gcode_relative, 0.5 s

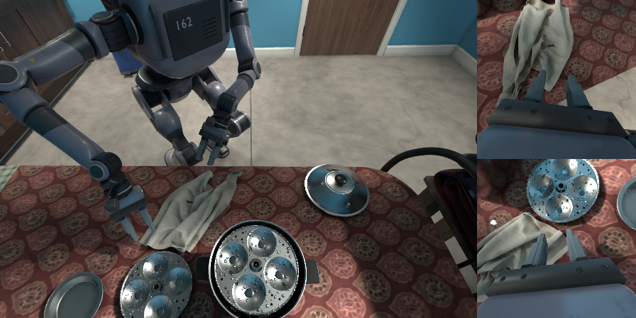R 476 -501 577, 56 -10 -82, -18 -98 0, 39. L 391 -211 577, 18 -72 -67, -97 -24 0, 41. Camera 873 -478 1211, -48 42 -77, 69 73 -3

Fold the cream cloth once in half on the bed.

T1 G91 G1 X-13.2 Y-16.0 Z-40.8 A0.5 B0.5 C-7.2 S31.9
T2 G91 G1 X13.9 Y-5.1 Z-40.0 A0.2 B0.2 C2.9 S36.0
